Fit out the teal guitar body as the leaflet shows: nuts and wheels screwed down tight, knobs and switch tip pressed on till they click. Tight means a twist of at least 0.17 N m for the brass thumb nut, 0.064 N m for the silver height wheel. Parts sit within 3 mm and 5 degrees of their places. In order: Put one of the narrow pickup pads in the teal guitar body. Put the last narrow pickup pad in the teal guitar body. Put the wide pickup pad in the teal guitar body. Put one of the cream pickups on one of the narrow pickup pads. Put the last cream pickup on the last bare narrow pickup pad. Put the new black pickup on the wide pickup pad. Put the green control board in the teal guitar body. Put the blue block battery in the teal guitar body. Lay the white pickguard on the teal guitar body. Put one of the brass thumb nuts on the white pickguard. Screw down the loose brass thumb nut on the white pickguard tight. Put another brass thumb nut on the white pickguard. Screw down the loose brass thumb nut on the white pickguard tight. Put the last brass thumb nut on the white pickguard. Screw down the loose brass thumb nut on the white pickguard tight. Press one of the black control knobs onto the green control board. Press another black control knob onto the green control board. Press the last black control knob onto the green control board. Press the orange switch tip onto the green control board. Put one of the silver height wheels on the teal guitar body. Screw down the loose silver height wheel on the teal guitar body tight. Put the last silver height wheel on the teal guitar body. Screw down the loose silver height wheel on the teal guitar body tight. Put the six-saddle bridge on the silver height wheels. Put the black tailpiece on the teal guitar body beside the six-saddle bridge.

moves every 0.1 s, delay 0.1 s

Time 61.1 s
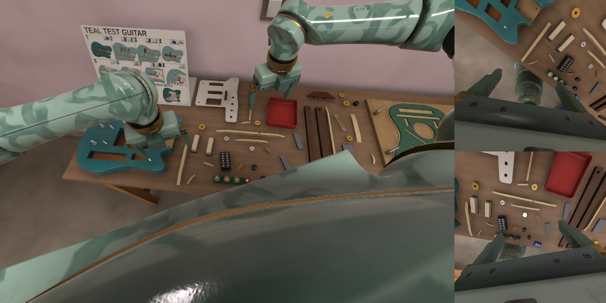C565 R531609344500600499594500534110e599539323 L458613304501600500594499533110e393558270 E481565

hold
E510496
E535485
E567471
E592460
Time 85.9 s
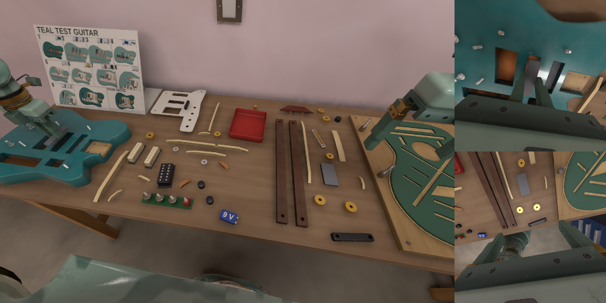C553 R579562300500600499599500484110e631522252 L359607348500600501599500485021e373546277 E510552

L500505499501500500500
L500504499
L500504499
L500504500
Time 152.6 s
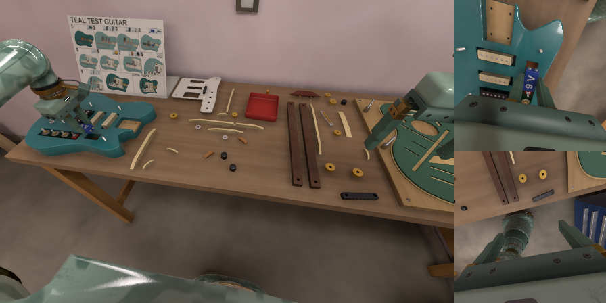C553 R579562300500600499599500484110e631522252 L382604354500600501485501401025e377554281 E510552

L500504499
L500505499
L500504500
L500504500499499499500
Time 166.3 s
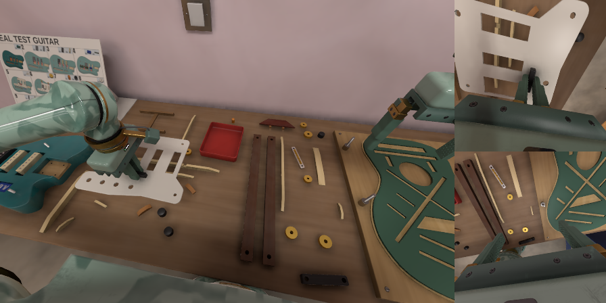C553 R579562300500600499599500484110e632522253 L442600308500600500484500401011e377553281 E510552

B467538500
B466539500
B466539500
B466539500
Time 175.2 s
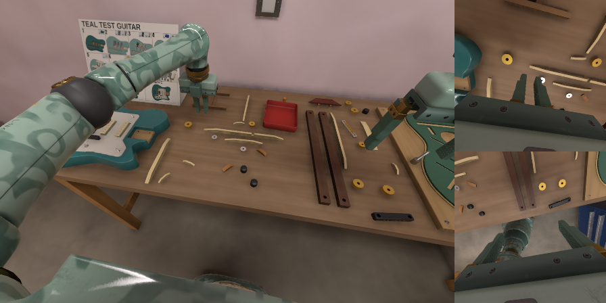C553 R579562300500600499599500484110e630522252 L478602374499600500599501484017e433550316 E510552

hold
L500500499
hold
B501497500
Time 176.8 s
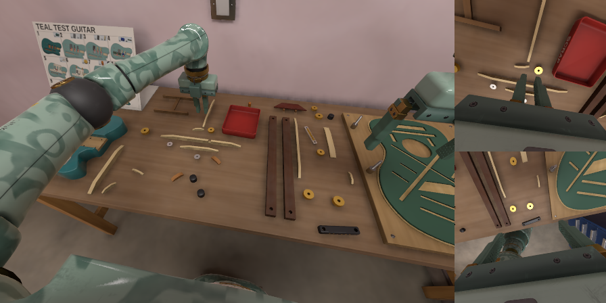C553 R579562300500600499599500484110e631522252 L478602374500600500599500484017e434550316 E510552

B525439500
B525438500
B526437500
B526436500
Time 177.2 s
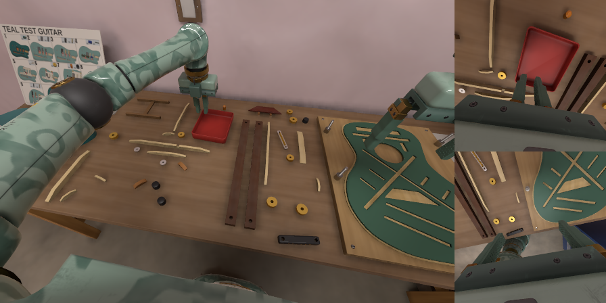C553 R579562300500600499599500484110e631522252 L478602373500600500599500484017e433550316 E510552

B526436499
B525437499
B524440500
B523442500
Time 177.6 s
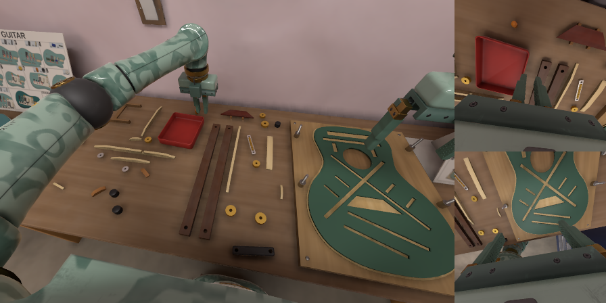C553 R579562300500600499599500484110e627522251 L478602373500600500599500484017e429550315 E510552

B522445500
B522447500
B520451500
B518455499
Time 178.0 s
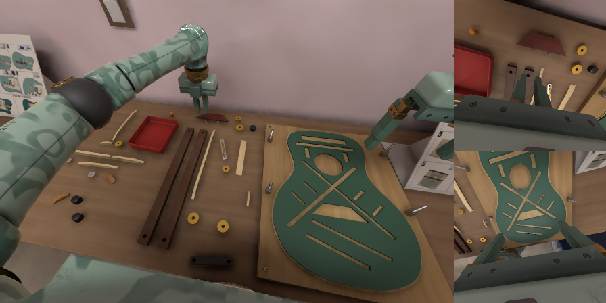C553 R579562300500600499599500484110e627522251 L478602374500600500599500484017e430550315 E510552

B516460499
B514465500
B512470500
B510475500
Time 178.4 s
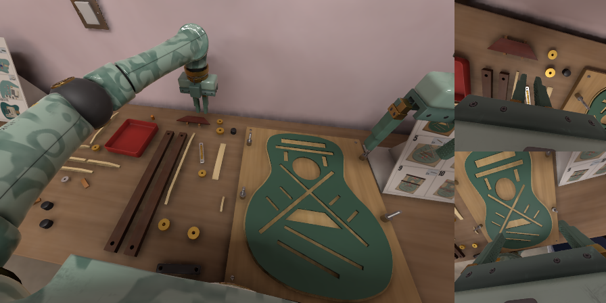C553 R579562300500600499599500484110e629522251 L478602374500600500599500484017e431550316 E510552

B508481500
B506487500
B503493500
hold
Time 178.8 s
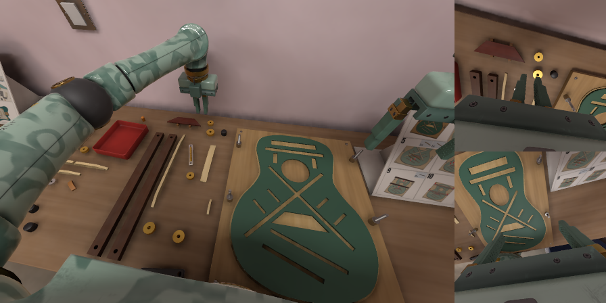C553 R579562300499600499599500484110e630522251 L478602373500600500599500484017e432550316 E510552

hold
hold
hold
hold
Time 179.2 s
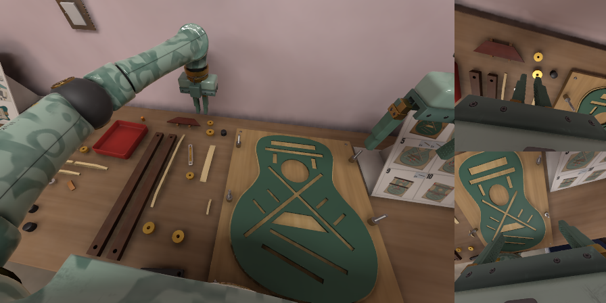C553 R579562300500600499599500484110e631522252 L478602374500600500599500484017e433550316 E510552

L502504503500500500521
L505509507
L507511509
L507511509
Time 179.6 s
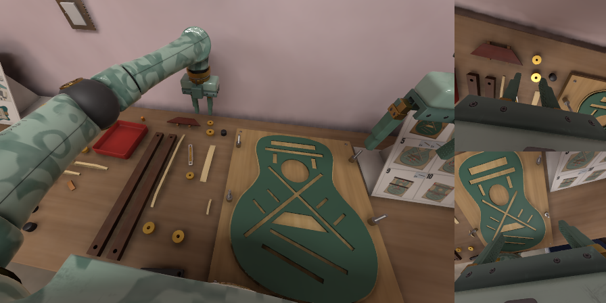C553 R579562300500600499599500484110e631522252 L479604375500600500599500484038e436551316 E510552

L506511509
L506511508
L505512507
L504514505
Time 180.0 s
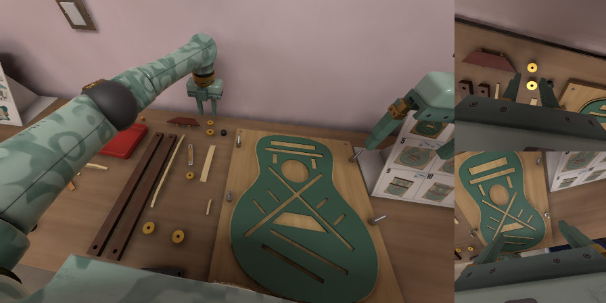C553 R579562300500600499599500484110e630522252 L482610379500600499599500484038e445551316 E510552

L502515503
L501515502
L500516501
L500516500
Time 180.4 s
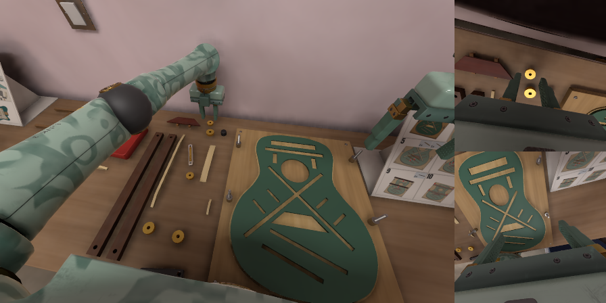C553 R579562300500600499599500484110e630522252 L483616381500600499599500484038e452552315 E510552

L500515500
L500514500
L500508500
hold
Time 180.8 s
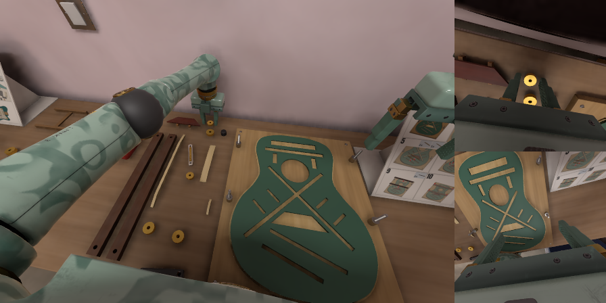C553 R579562300500600499599500484110e630522252 L483623380500600499599500484038e457554314 E510552

L499499500
hold
L500500499500500500463
hold
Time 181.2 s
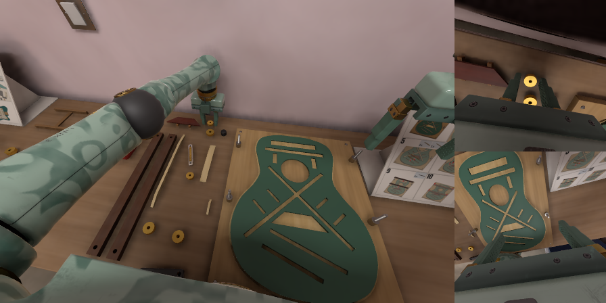C553 R579562300500600499599500484110e630522252 L483623381500600500599500484037e458554314 E510552

hold
hold
L500497500
L500485500
L498471499500499500500
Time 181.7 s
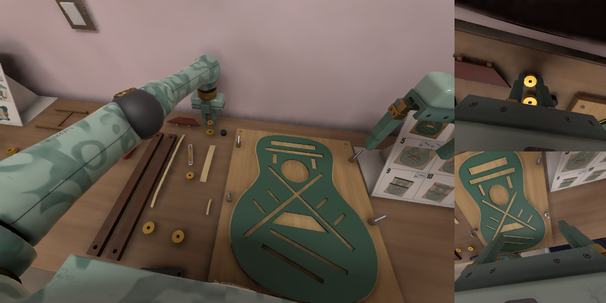C553 R579562300500600499599500484110e630522252 L483622380500600500599500484024e458554314 E510552

L490458496500493500500
L479452494500486500500e453487507
L463460490500479500500e444488503
L449475487499474499500
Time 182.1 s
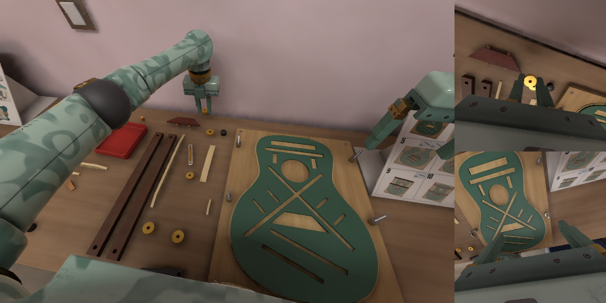C553 R579562300500600499599500484110e630522252 L477604379500600501600501498024e442551316 E510552

L441488485499471499500
L439496484498469499500
L440500485498468500500
L441500486499467500500
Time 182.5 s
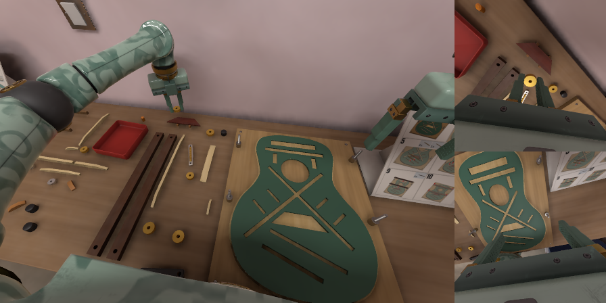C553 R579562300500600499599500484110e631522252 L455600374500600501594500535024e416550313 E510552

L441500485500467500500
L441500485500468500500
L441500486499467500500
L443500486499468499500
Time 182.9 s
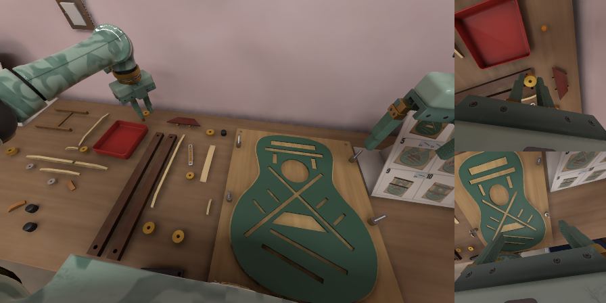C553 R579562300500600499599500484110e631522252 L427600367500600501562500578024e396548303 E510552

L442499486500468500500
L440499485500468500500
L441499485500469500500
L440500485500470500500
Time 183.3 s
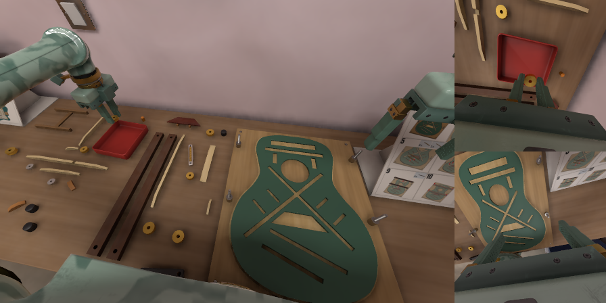C553 R579562300500600499599500484110e631522252 L402600361500600500519500598024e383546292 E510552

L441500486500473500500
L444499487500475500500
L456499489500482501500
L470499492500489501500
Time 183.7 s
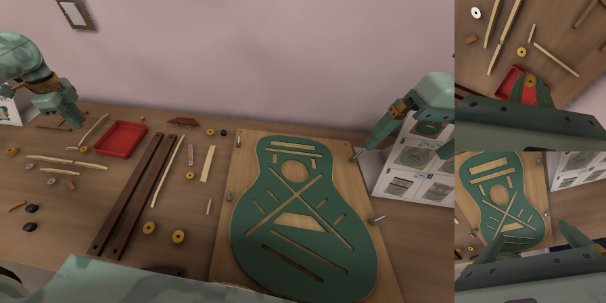C553 R579562300500600499599500484110e631522252 L378600355501600500480500598024e376544283 E510552

L484499496
hold
hold
hold
hold
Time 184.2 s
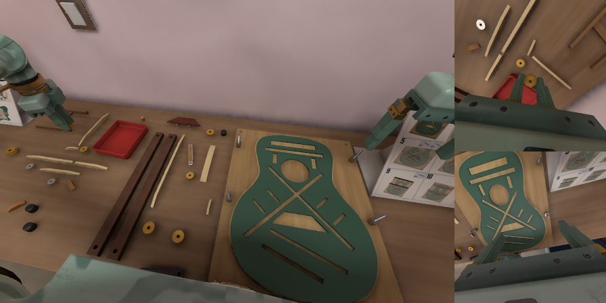C553 R579562300500600499599500484110e631522252 L372600353500600500473500596024e374543281 E510552

B499503500
B498508500
B498512500
B497517500
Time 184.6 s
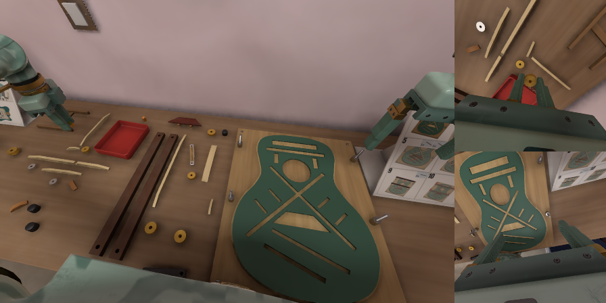C553 R579562300499600499599500484110e631522252 L372600353500600500474500596024e375543281 E510552

B496520500
B495524500
B494528500
B493532500
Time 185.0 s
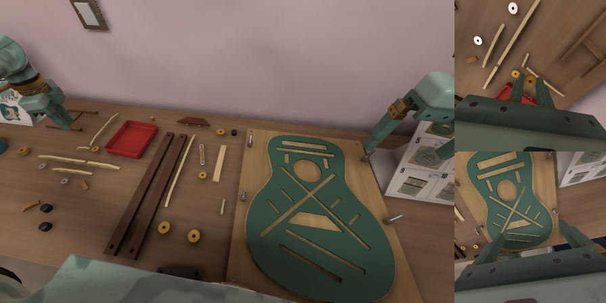C553 R579562300500600499599500484110e630522252 L372600353500600500474500596024e374543281 E510552

B492535500
B492538500
B492541500
B491544501
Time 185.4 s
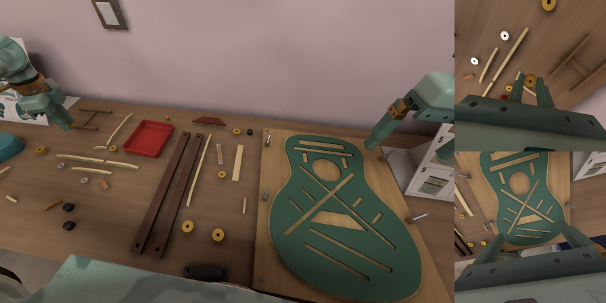C552 R579562300500600499599500484110e633522252 L372600354500600500474500596024e377543281 E510552

B490545501
B490548500
B490549500
B489551500
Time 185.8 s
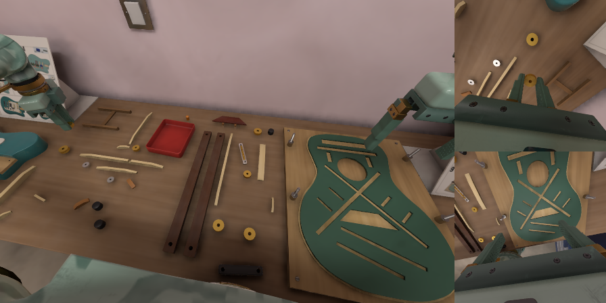C552 R579562300500600499599500484110e633522252 L372600354500600500474500596024e377543281 E510552

B489552500
B489553500
B489552500
B489553500
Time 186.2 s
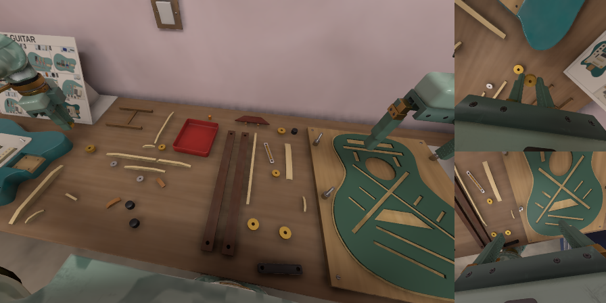C553 R579562300500600499599500484110e631522252 L372600354500600500474500596024e375543281 E510552

B489553500
B489552501
B489551501
B489550500
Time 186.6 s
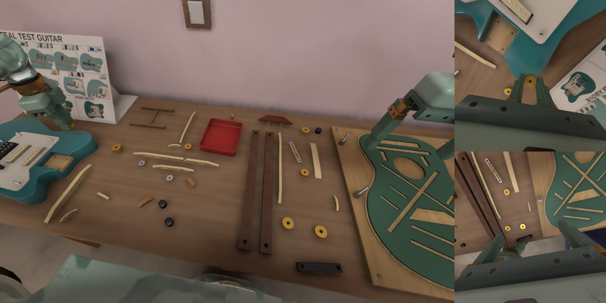C553 R579562300500600499599500484110e633522252 L372600353500600500474500596024e377543281 E510552

B490547500
B490547500
B491543500
B492541500
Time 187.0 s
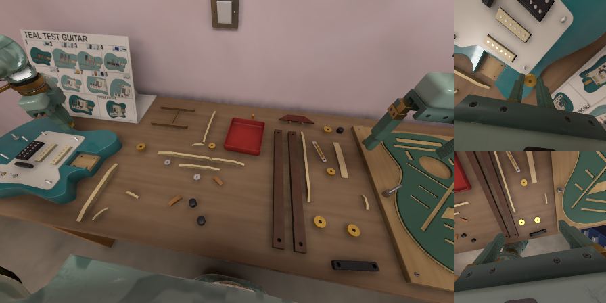C553 R579562300500600499599500484110e631522252 L372600353500600500474500596024e375543281 E510552

B492539500
B492535500
B493531501
B494528501
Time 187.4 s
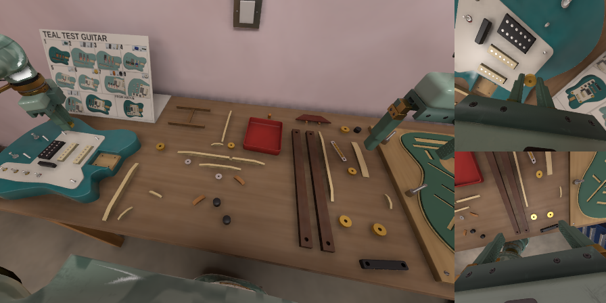C553 R579562300500600499599500484110e633522252 L372600353500600500474500596024e377543281 E510552

B495525500
B496521500
B497516500
B497512500
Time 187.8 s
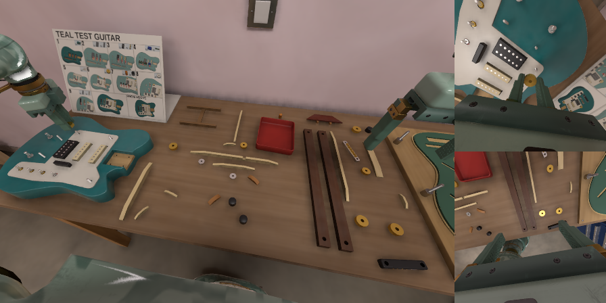C553 R579562300500600499599500484110e631522252 L372600353500600500474500596024e375543281 E510552

B498508500
B499504500
hold
hold
